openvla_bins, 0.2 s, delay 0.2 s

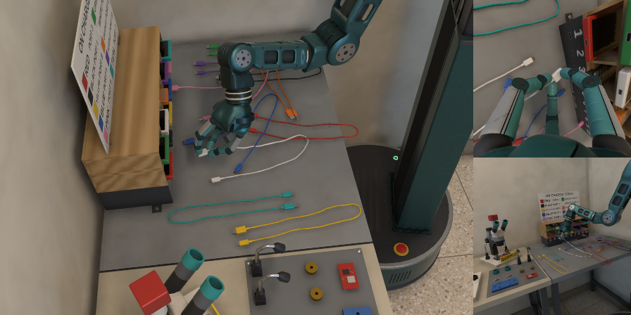R -65 -21 1262, -49 65 58, -70 -69 18, 12, tips 0 -9 153, 21 12 156, -8 5 152. Base. Camera 1058, -6 -62 -78

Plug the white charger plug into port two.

113 119 107 114 106 167 0 128 128 128 128 128 128 128 128 128 128 128 128
